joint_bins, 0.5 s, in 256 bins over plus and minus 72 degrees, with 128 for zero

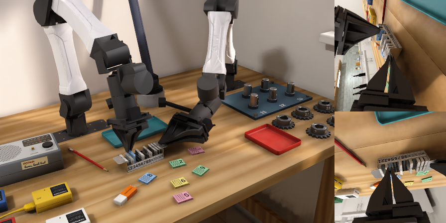R joints 13 -10 131 41 93 11, 302 -246 843, 31 1 -95, -3 100 0, 5. L joints 49 31 125 -40 67 79, 312 -145 832, 26 -88 -40, -10 39 -92, 6. Camera 1063 -596 1347, -76 48 -44, 54 84 -3

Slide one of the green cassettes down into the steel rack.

128 128 126 131 128 129 68 128 128 128 128 128 128 9
